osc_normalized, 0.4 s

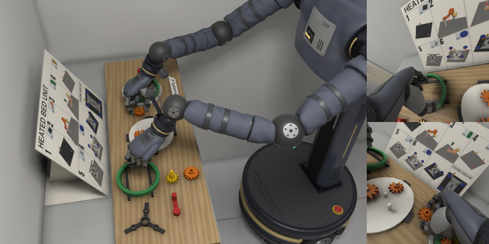R 693 -137 33, 0 21 -98, 100 -1 0, 19, tips 15 21 124, 16 68 125, 7 44 71, -10 40 63, -21 39 57. L 750 117 85, 3 -13 -99, -96 -27 1, 34, tips 15 -13 124, 15 -81 126, 7 -44 74, -10 -40 66, -21 -39 59. Camera 886 908 1096, -22 -64 -73, -94 34 -1

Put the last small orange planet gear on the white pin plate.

[-0.007, 0.019, 0.133, 0.006, -0.001, -0.007, 0.90, -0.002, -0.040, 0.006, -0.007, 0.034, 0.008, 0.001, 0.001, -0.025, 0.001, 0.004, -0.023, 0.004, 0.000, -0.011, 0.000, 0.000, 0.000, 0.000, 0.000, 0.000, 0.30, 0.000, 0.000, 0.000, 0.000, 0.000, 0.000, 0.000, 0.000, 0.000, 0.000, 0.000, 0.000, 0.000, 0.000, 0.000]
